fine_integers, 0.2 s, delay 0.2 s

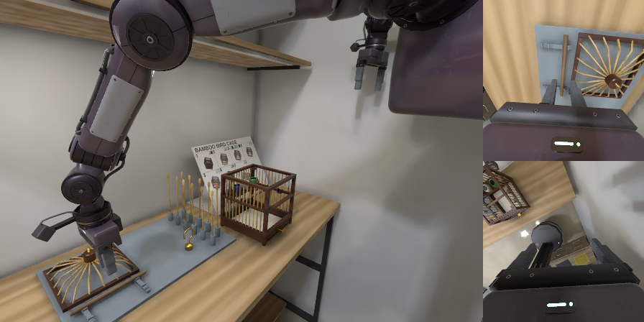R 439 -311 528, 0 0 -100, 0 -100 0, 110. L 440 564 95, 3 -9 -100, 94 34 0, 26. Base. Camera -112 544 487, 83 -50 -27, -51 -86 4
43895,-31150,52834,-31408,6,22,11000,44012,56350,9514,17605,25020,-856,2556,0,0,0

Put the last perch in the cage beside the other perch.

43897,-31153,52836,-31396,7,22,11000,43962,56312,6029,17493,25098,-871,2610,-1,10,1
